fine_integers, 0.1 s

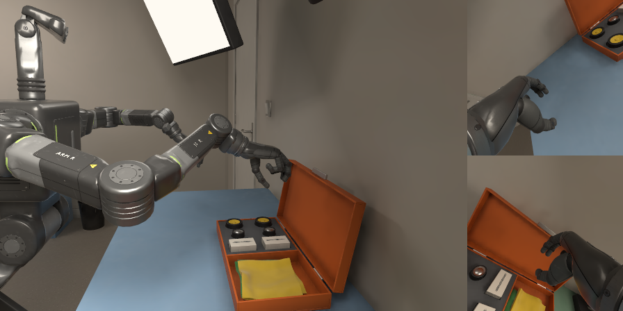R 663 -114 1030, 37 1 -93, 93 1 37, 37, tips 15 21 124, 24 72 125, 7 72 125, -10 40 66, -21 39 60. L 430 383 972, 0 0 -100, -100 -1 0, 57, tips 15 -11 124, 24 -83 126, 7 -83 125, -10 -40 66, -22 -39 60. Base. Camera 423 -939 1267, 14 97 -19, 99 -15 0
66258,-11406,103001,20030,20279,3904,3663,1489,2069,12438,2351,7223,12492,663,7240,12537,-996,4001,6644,-2131,3896,5952,42971,38298,97157,-22272,22118,5,5740,1488,-1083,12400,2380,-8315,12552,664,-8331,12528,-1001,-4020,6594,-2151,-3911,5953,0,0,0

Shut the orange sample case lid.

70148,-10486,105925,19879,20017,4224,3570,1510,2109,12435,2354,7213,12494,661,7246,12533,-1001,3992,6644,-2102,3899,5953,42979,38295,97163,-22276,22120,3,5739,1493,-1085,12401,2377,-8320,12550,661,-8336,12524,-1005,-4020,6579,-2117,-3915,5919,5,15,1
